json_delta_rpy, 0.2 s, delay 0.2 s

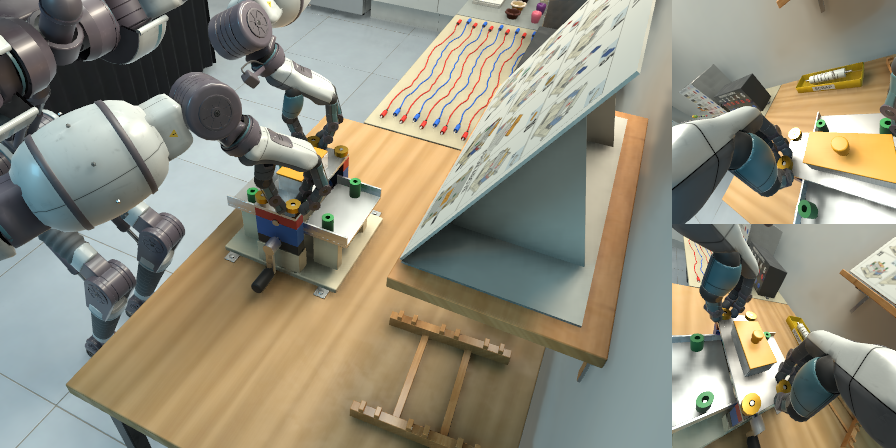R 728 -99 975, 0 0 -100, 75 67 0, 17, tips 22 41 152, 34 78 155, 8 78 153. L 665 90 976, -1 1 -100, -76 -65 0, 17, tips 21 -41 153, 34 -79 155, 9 -78 154. Base. Camera 1121 -716 1607, -32 65 -68, 89 45 1

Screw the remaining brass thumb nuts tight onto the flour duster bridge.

{"right": {"position": {"x": 0.6, "y": 0.3, "z": 0.7}, "rotation": {"roll": 0.2, "pitch": 0.1, "yaw": -20.3}, "grip": 0.00, "thumb": {"thumb_x": 1.5, "thumb_y": 6.6, "thumb_z": -4.2}, "index": {"index_x": -0.7, "index_y": -3.6, "index_z": -1.2}, "middle": {"middle_x": -0.9, "middle_y": -4.3, "middle_z": -2.2}}, "left": {"position": {"x": -0.1, "y": -0.1, "z": 0.3}, "rotation": {"roll": -0.3, "pitch": 0.1, "yaw": -17.0}, "grip": 0.02, "thumb": {"thumb_x": 0.8, "thumb_y": -3.1, "thumb_z": -1.1}, "middle": {"middle_x": -0.1, "middle_y": 2.0, "middle_z": -0.2}}}
